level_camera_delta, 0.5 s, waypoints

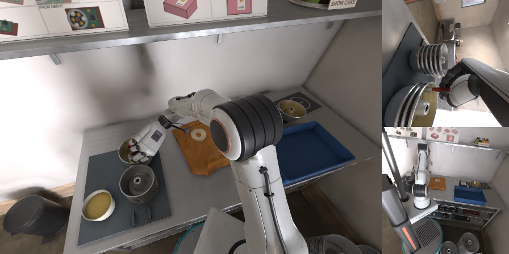R -248 622 363, -74 67 5, -17 -11 -98, 7, tips 19 51 176, 33 79 177, 10 81 180, -15 61 79, -31 60 72. Base. Head 26 50. Camera 1645, 0 77 64, 100 0 0

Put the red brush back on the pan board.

R500475545501499500493t505526490i497485494m499488494r501500500l501499501 B500499500
